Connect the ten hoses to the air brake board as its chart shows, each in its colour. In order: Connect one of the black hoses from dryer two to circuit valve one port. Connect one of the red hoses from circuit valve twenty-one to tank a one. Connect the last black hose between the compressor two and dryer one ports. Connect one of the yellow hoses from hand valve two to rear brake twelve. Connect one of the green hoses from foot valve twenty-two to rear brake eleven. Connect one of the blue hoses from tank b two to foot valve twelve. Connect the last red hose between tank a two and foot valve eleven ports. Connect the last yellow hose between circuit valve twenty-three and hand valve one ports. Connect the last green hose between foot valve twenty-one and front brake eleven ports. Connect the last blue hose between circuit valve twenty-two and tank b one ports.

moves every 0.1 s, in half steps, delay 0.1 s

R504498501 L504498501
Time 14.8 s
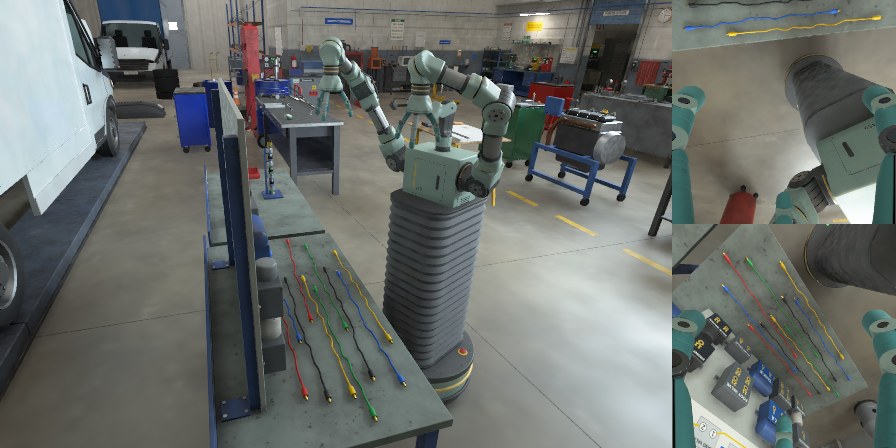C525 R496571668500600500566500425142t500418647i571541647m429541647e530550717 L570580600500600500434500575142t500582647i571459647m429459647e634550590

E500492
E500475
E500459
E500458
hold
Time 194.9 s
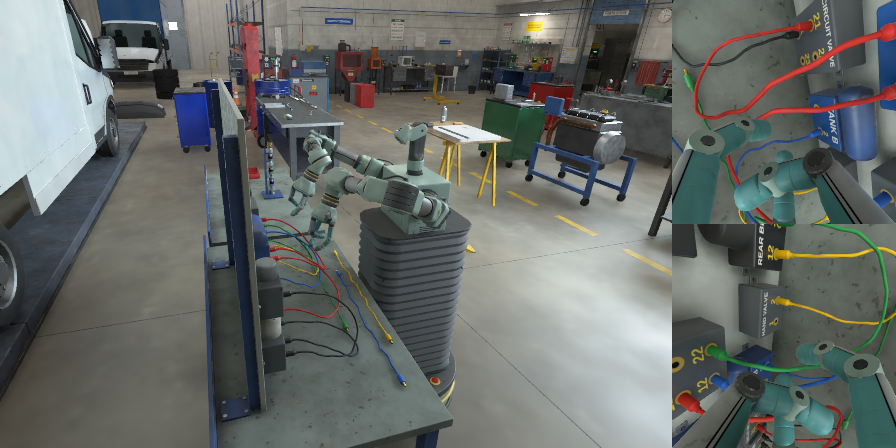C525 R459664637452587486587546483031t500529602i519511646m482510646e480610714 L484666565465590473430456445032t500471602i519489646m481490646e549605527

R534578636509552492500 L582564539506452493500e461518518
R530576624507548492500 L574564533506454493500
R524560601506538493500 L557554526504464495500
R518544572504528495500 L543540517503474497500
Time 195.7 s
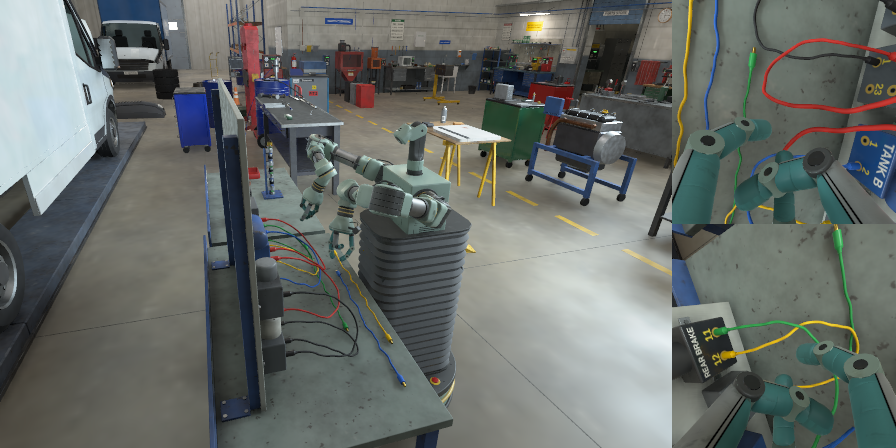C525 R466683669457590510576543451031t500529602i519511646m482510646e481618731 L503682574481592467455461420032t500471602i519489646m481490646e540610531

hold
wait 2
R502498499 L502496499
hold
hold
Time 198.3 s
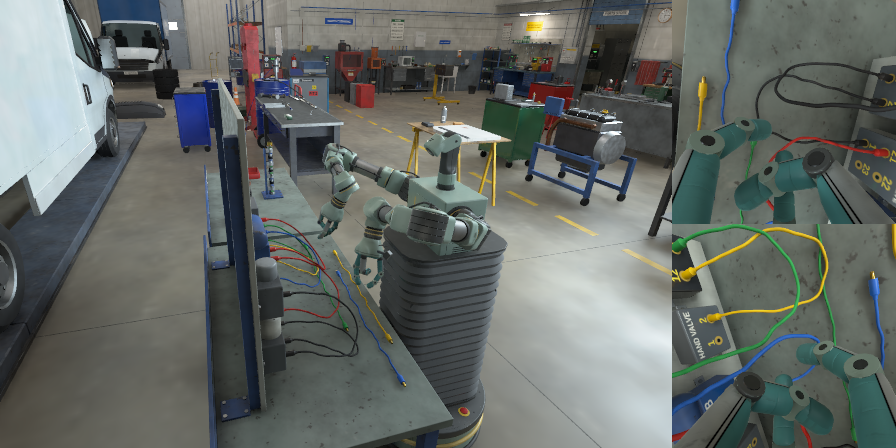C525 R488684625457590511577542452031t500529602i519511646m482510646e502618687 L525682531481592467455462419032t500471602i519489646m481490646e562610487

hold
hold
hold
hold
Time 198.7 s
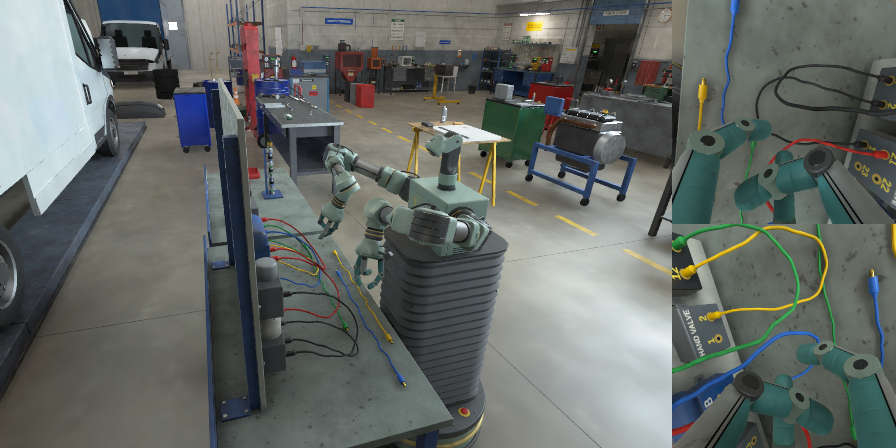C525 R488683625457590511577543452031t500529602i519511646m482510646e502618686 L525682530481592467455462419032t500471602i519489646m481490646e563610487

hold
hold
R506508514500506500500t500482517i514508493m486509493 L508510502500494500500t500518517i514492493m486492493
R510522536501512498500t500454530i509505487m491506487 L515526507502488499500t500546530i509495486m491494486
R516548570501524496500t500456526i507504488m493504488 L528552513504474499500t500544525i507496488
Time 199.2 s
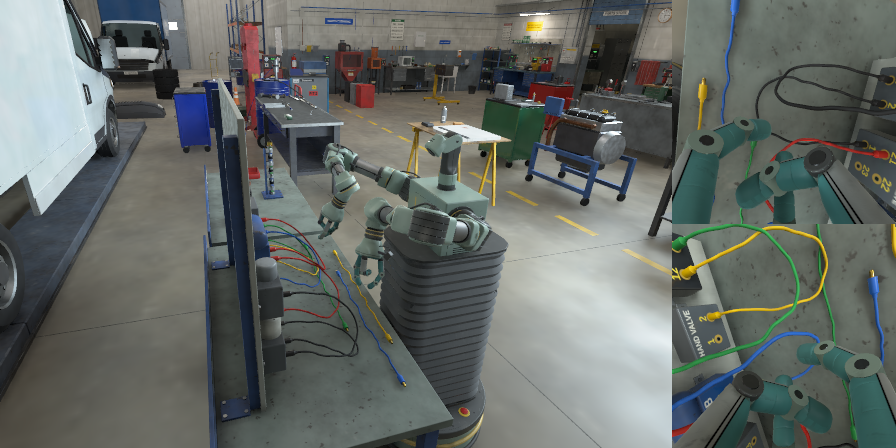C525 R488684625457590511576543451032t500525607i521512644m479512645e502618687 L525682530481592467455462419032t500475607i521488645m479488645e562610487

R522568599502536492500i497499493m502499493 L538576518505464497500i498501493m502501493
R524588620502544492500t500487503i493496498m507496498 L548594521507454498500t500513503i493504498m507504498
R527600632503550490500t500493500i495497499m505497499 L552604522507450498500t500507501i492504500m509505500
R530608635503552490500t500497500i496497500m505497500 L554608523509448499500t500504500i496502500m504503500
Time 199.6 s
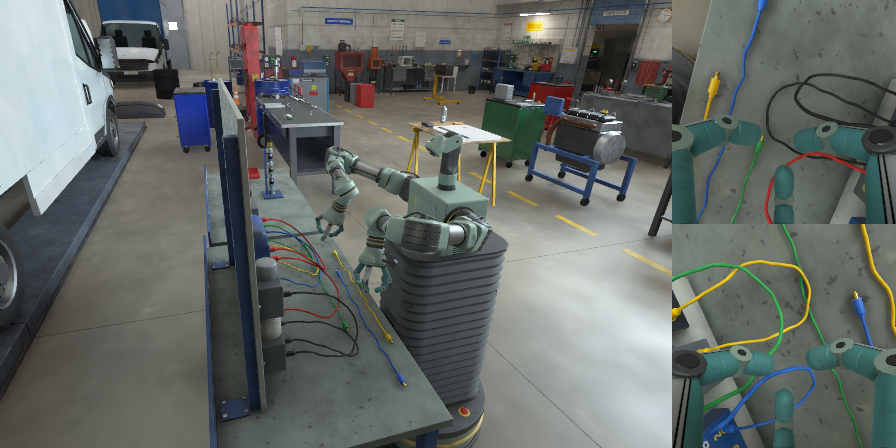C525 R491693638462591518569541440033t500481633i523514633m476514633e504625696 L530693532488593466470464412034t500519632i524486633m476486633e557619488

R534610634503552490500t500502500i496498500m505497500 L556610523509450499500t500498500i498501500m502501500
R541608634503550490500t500504499i497499499m503498498 L556610523509450499500t500492498i496503497m504502497
R543606632503548490500t500511494i488493492m512493491 L556608523508450500500t500498500i497502500m502501500
R546602629500546492500t500501499i496498498m504498498e574560587 L552604522508450500500t500497498i492505496m508505496
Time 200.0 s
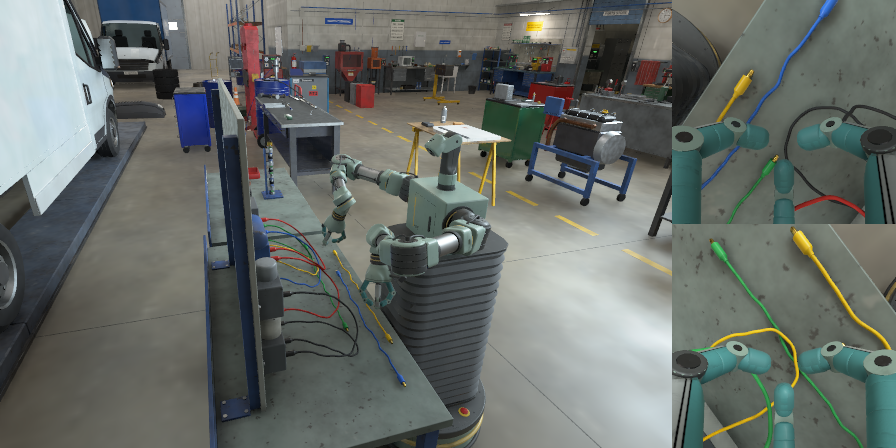C525 R496711660474592529551538423026t500480632i518511632m482510632e511638711 L539711536498595469496469405025t500519632i519489632m482489632e551636488

R544596622500544492500t500506497i490494494m511494495 L549596519508452500500t500491494i485509490m516509490
R539576600500536494500t500496503i505503504m495503505 L540578514508462500500t500501501i501499501m499499501
R528554571499526496500t500496503 L531558509506472502500
R517530541 L519532506504484501500
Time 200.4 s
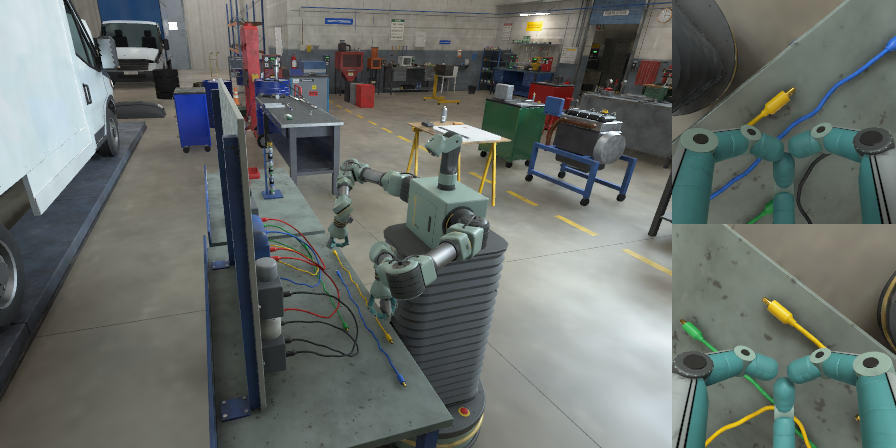C525 R503727681487593534532536413010t500485630i511506628m490506628e524647725 L547727540506596473521473406006t500513629i509495627m492495627e551653488

hold
R503502505500502500500i501500501
L502500499
hold
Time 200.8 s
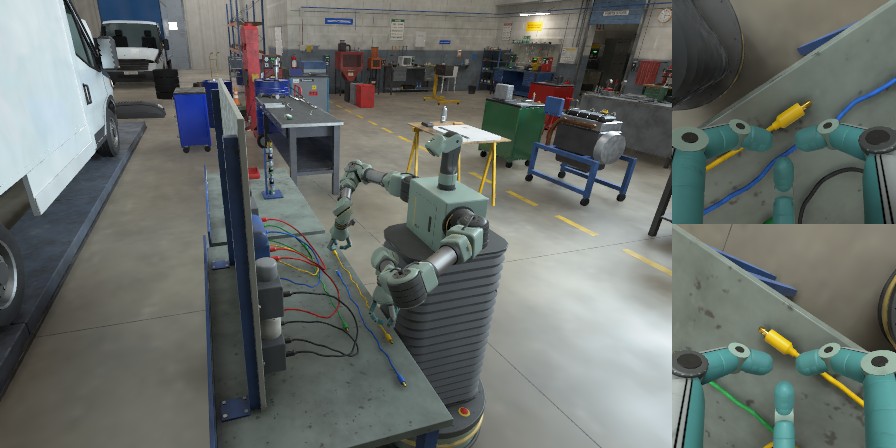C525 R505732686490593534527536411023t500480633i517510632m484510633e528649728 L549731541507597475528474407022t500519632i516490632m484490632e552658488

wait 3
R503496497
L503498497
hold
hold
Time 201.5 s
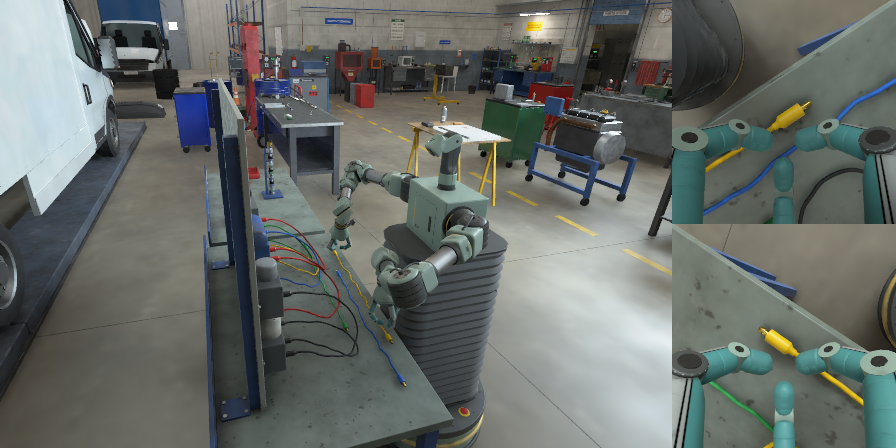C525 R505732686490593534527536411023t500480633i517510633m483510633e528649728 L549732540508597475528474407022t500519632i516490632m484490632e552658487

hold
hold
Lt500487506
Lt500478500
Lt500472488
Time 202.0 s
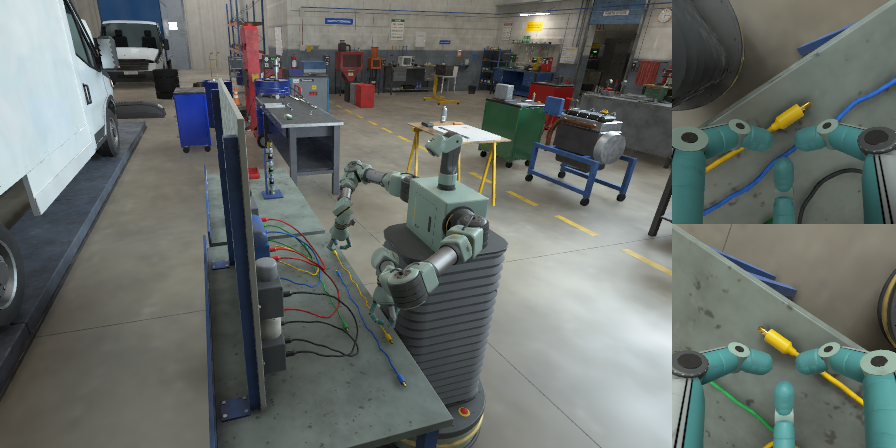C525 R505732686490593534527536411023t500480633i517510633m483510633e528649728 L549732540507597475527474407020t500516635i516490632m484490632e553658487

Lt500470473
Lt500474471
hold
hold
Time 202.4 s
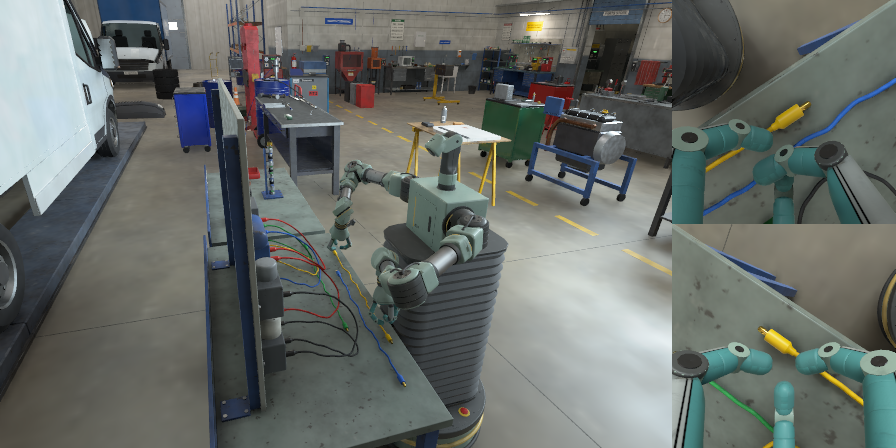C525 R505732686490593534527536411023t500480633i517510633m483510633e528649728 L549732540507597475528474407024t500479612i516490632m484490632e553658487

hold
hold
Rt500514505
Rt500522500
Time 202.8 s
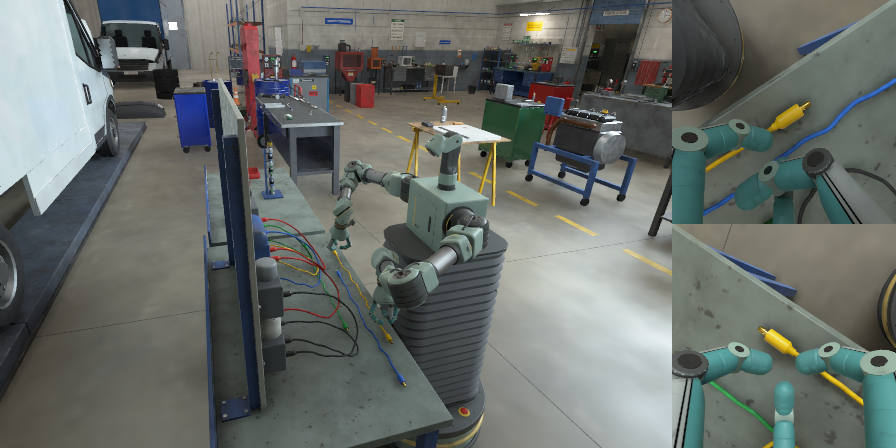C525 R505732686490593534527536411023t500481633i517510633m483510633e528649728 L549732540507597475528474407028t500472602i516490632m484490632e553658487

Rt500528488
Rt500530473
Rt500526471
Rt500516480
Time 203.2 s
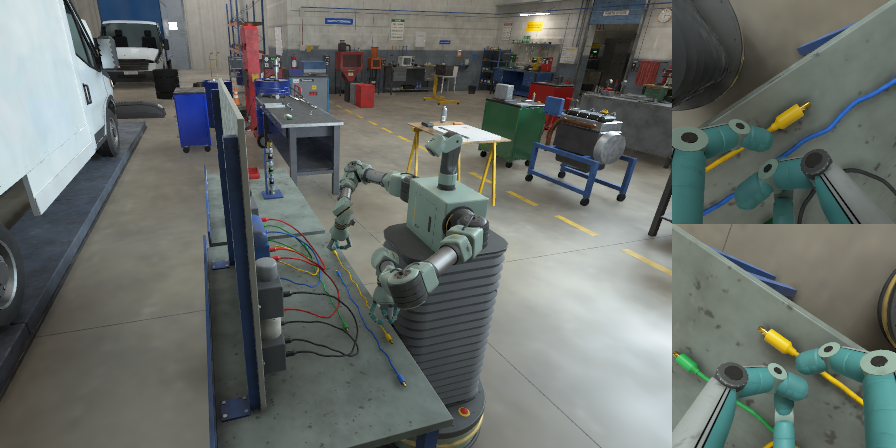C525 R505732686490593534527536411022t500517617i517510633m483510633e528649728 L549732540507597475528474407028t500472603i516490632m484490632e553658487

hold
hold
hold
R500510500 L503512497494504500500e486496512
R499526502 L504528493488508498500e476502524
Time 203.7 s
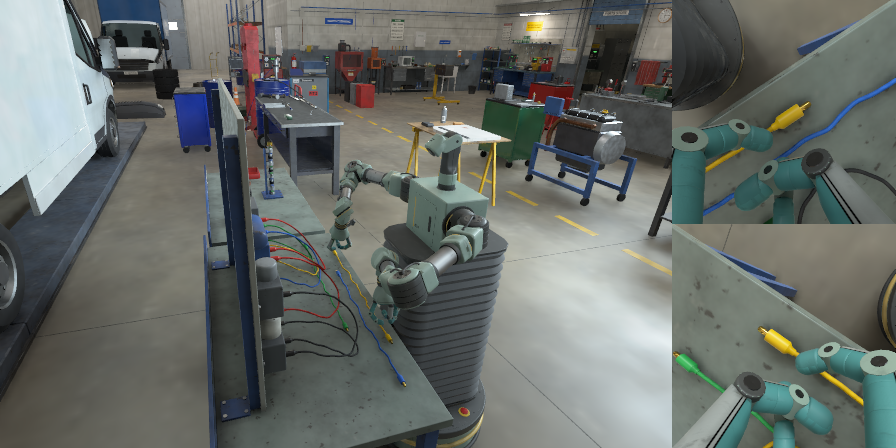C525 R505732686490593534527536411029t500528602i517510633m483510633e528649728 L549732540507597475528474407028t500471602i516490632m484490632e553658487

R499544502 L503546490482512497500e469514534
R499554504500498500500 L503554490483512495500
R501548502 L504550493
R502536501 L504538495
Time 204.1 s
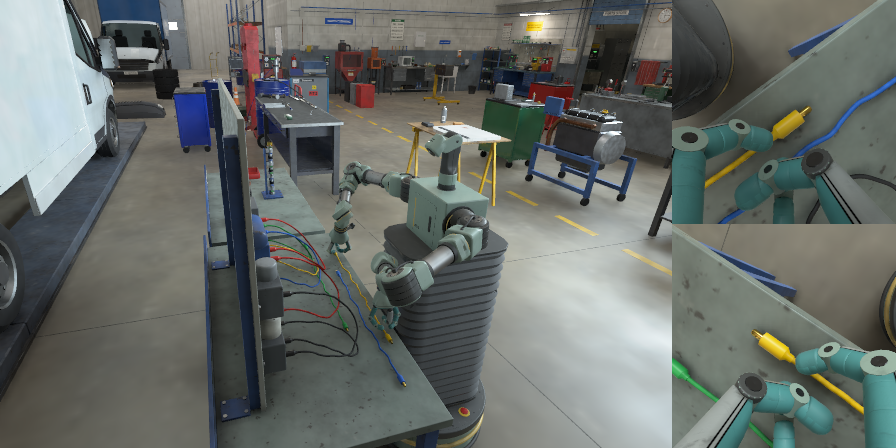C525 R504737686490593534527536411029t500528602i517510633m483510633e526651727 L549737539508594468522467408028t500472603i516490632m484490632e549659492

L503520497498502501500
R502506499
hold
hold
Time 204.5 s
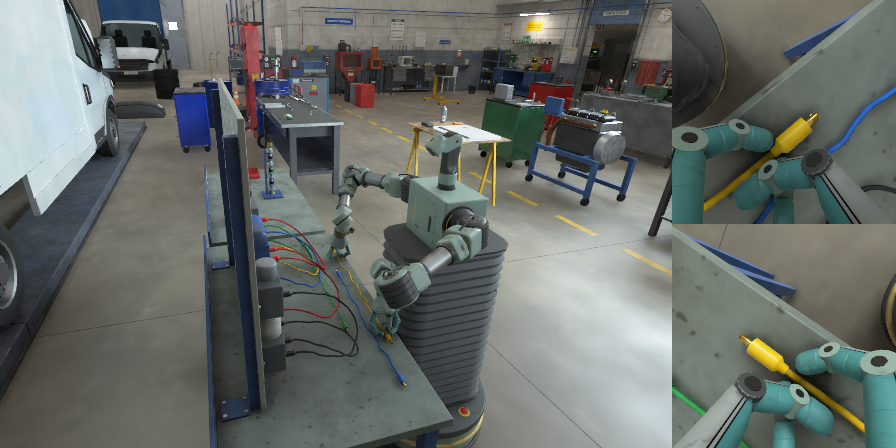C525 R504742686490593534528536411029t500528602i517510633m483510633e525653726 L549743538507593465520464409028t500472602i516490632m484490632e548663494

hold
Li490506502m510506502
Li486508499m514508499
Li484509494m516509494
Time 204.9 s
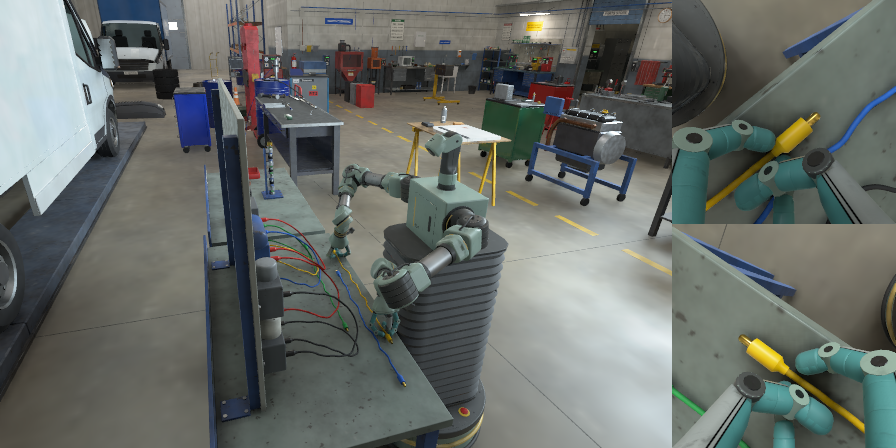C525 R504742686490593534528536411029t500528602i517510633m483510633e525654726 L549743538507593465520464409022t500471602i512493634m488493634e548663494

Li482510487m518510487
Li481508484m519508484
Li481505485m519505485
Li481502486m519502486
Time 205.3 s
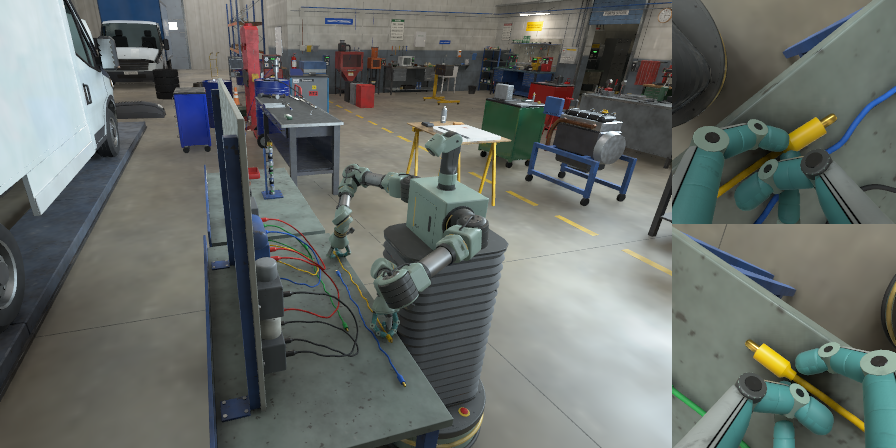C525 R504742686490593534528536411029t500528602i517510633m483510633e526654726 L549742538507593465520464409015t500472602i509502633m491502633e548663494

hold
hold
Ri488493502m512493502
Ri485492496m515491496
Ri484491493m516490493
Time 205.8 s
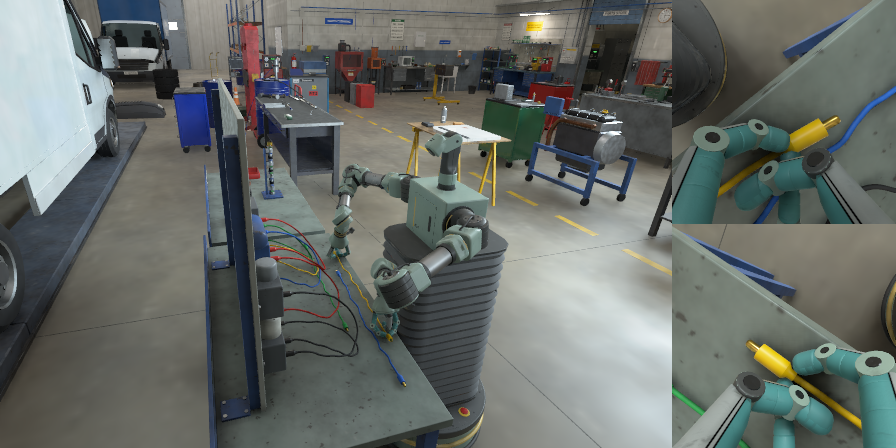C525 R504742686490593534528536411021t500528602i512507634m488507634e526654726 L549742538507593465520464409015t500471602i509502633m491501632e548663494

Ri482491487m518490486
Ri481493485m519492484
Rm519495485
Ri481497487
